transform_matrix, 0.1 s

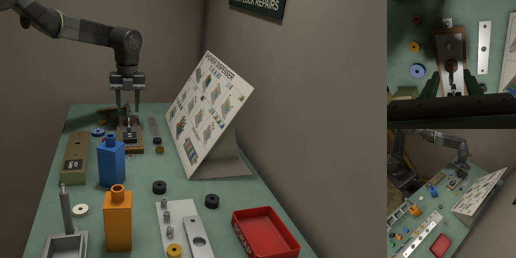R 595 347 87, 0 -1 -100, 100 -2 0, 47. Camera 551 -613 498, 25 86 -45, 97 -24 8
matrix: 0.019 1.000 -0.004 0.595 1.000 -0.019 -0.008 0.347 -0.008 -0.004 -1.000 0.087; gripper: 0.047

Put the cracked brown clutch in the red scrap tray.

matrix: 0.019 1.000 -0.003 0.595 1.000 -0.019 -0.007 0.347 -0.007 -0.003 -1.000 0.082
